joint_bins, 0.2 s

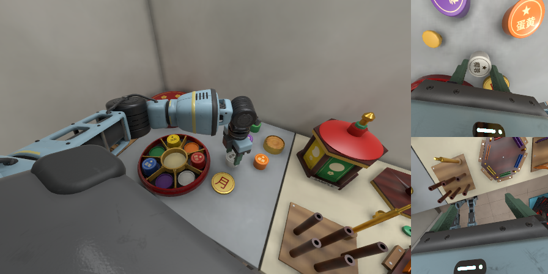R joints 131 64 -85 124 -73 102 -119, 389 -290 282, 1 1 -100, 0 -100 -1, 110. L joints 93 32 -78 88 72 -90 20, 540 173 43, 0 1 -100, -57 -82 -1, 50. Torso joints 430. Base. Head 34 46. Camera 168 45 541, 57 39 -72, 56 -83 0

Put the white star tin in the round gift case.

128 128 128 128 128 128 128 255 132 129 131 132 132 122 130 90 128 128 128 128 128 128
